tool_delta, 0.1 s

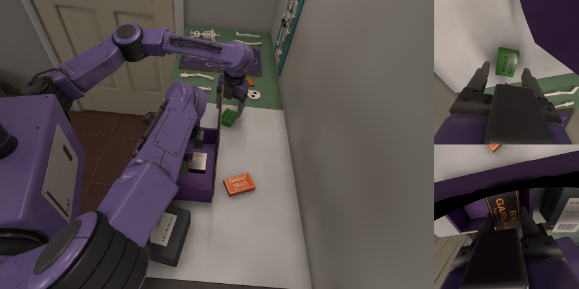R -45 557 395, -2 100 1, -6 1 -100, 56. L 93 610 672, 0 100 0, -88 0 47, 72. Base. Camera 669, 6 77 63, 100 -8 0

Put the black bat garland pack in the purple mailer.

R512453505499502499495 L500500500 B500500500
